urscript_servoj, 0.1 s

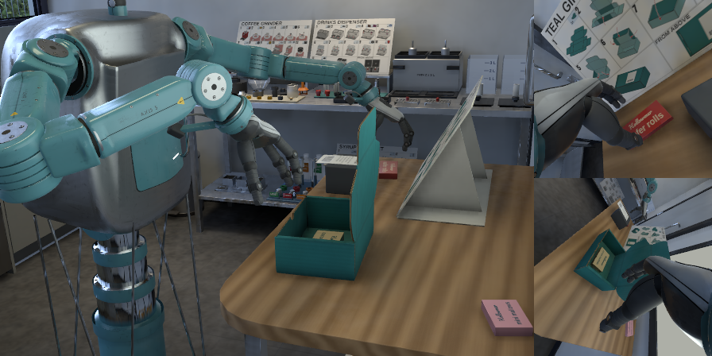R joints 64 60 -51 119 81 -65 -33, 479 -202 204, 33 -7 -94, 20 98 0, 92, tips 15 -7 125, 21 100 126, 4 100 125. L joints 42 69 -38 75 69 -48 9, 535 553 78, 0 0 -100, -99 -15 0, 70, tips 15 -4 124, 21 -89 125, 4 -89 125. Torso joints 300. Base. Camera 830 -1115 539, -35 88 -31, 93 36 -5
servoj([1.1214, 1.0396, -0.8837, 2.0809, 1.4176, -1.1349, -0.5699]) # right
rq_move(11) # right
set_thumb([0.015, -0.007, 0.125]) # right
set_index([0.021, 0.100, 0.126]) # right
set_middle([0.004, 0.100, 0.125]) # right
servoj([0.7247, 1.2111, -0.6563, 1.3132, 1.1968, -0.8293, 0.1632]) # left
rq_move(69) # left
set_thumb([0.015, -0.004, 0.124]) # left
set_index([0.021, -0.089, 0.125]) # left
set_middle([0.004, -0.089, 0.125]) # left
set_torso([0.300])
set_base([0.000, 0.000, 0.0000])

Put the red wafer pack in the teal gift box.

set_thumb([0.015, -0.006, 0.125]) # right
set_middle([0.004, 0.101, 0.125]) # right
servoj([0.6924, 1.1724, -0.6672, 1.2705, 1.1730, -0.7743, 0.1616]) # left
rq_move(68) # left
set_index([0.021, -0.090, 0.125]) # left
set_base([0.000, 0.000, 0.0004])
